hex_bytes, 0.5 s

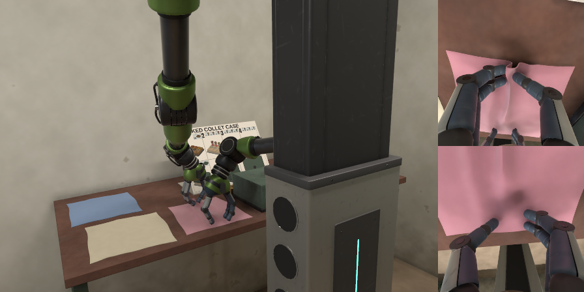R -19 457 1021, 2 100 1, 87 -2 49, 42, tips 0 -30 146, 12 29 146, -12 29 147. L -112 459 1191, -3 100 -1, 87 3 49, 9, tips 0 11 143, 12 -15 144, -12 -15 145. Base. Camera 474, -1 20 98, 100 4 0

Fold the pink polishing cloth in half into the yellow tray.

8007FD7F4800800800A998007F28048008008008008017F28027F37F1800800800E118008158088007EF8168007EE808800800800
